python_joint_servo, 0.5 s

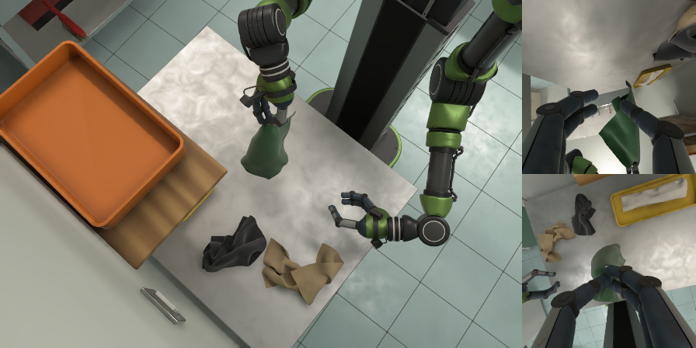R joints -19 -9 136 30 -93 125, 407 -60 1174, 24 0 -97, -17 -98 -4, 0, tips 0 -6 144, 12 4 147, -12 5 146. L joints 34 -8 79 79 -82 127, 396 187 964, 0 -85 -53, 94 -18 29, 31, tips 0 24 145, 12 -23 146, -12 -23 147. Torso joints 842. Base. Camera 729 210 2141, -21 -19 -96, -66 75 0
right.servo_j([-0.334, -0.149, 2.381, 0.529, -1.626, 2.190])
right.gripper.move(0.000)
right.move_thumb(0.000, -0.006, 0.144)
right.move_index(0.012, 0.004, 0.147)
right.move_middle(-0.012, 0.005, 0.146)
left.servo_j([0.596, -0.136, 1.379, 1.385, -1.431, 2.216])
left.gripper.move(0.031)
left.move_thumb(0.000, 0.024, 0.145)
left.move_index(0.012, -0.023, 0.146)
left.move_middle(-0.012, -0.023, 0.147)
torso.move(0.842)
base.move(0.000, 0.000, 0.000)

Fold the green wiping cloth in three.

right.servo_j([-0.286, -0.141, 2.363, 0.499, -1.537, 2.351])
right.move_thumb(0.000, 0.017, 0.131)
right.move_index(0.012, -0.015, 0.136)
right.move_middle(-0.012, -0.014, 0.136)
left.servo_j([0.529, -0.181, 1.411, 1.480, -1.341, 2.343])
left.move_thumb(0.000, 0.025, 0.146)
left.move_index(0.012, -0.024, 0.147)
